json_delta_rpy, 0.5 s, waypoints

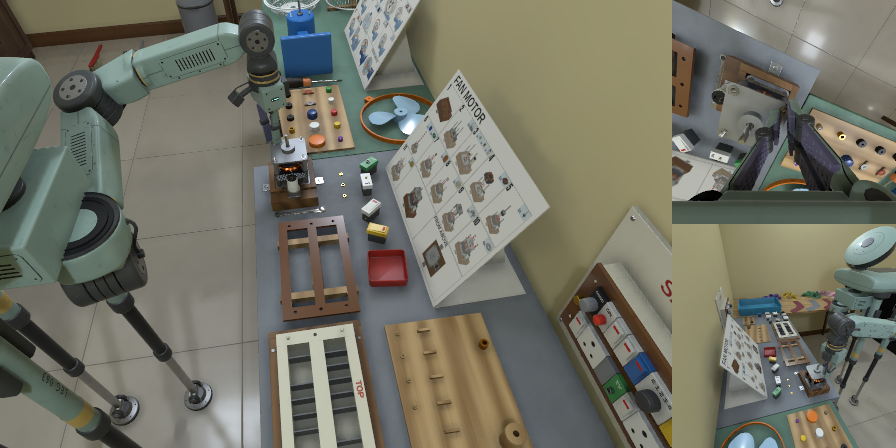R 518 381 132, 0 0 -100, -39 92 0, 8. Base. Camera 571 -477 770, 6 66 -75, 99 -14 -4

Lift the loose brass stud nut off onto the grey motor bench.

{"arm": {"position": {"x": -2.2, "y": 2.0, "z": 0.0}, "rotation": {"roll": 0.0, "pitch": 0.0, "yaw": 29.1}, "grip": 0.04}, "base": {"forward": -0.1, "left": 0.3, "turn_left": 0.0}}
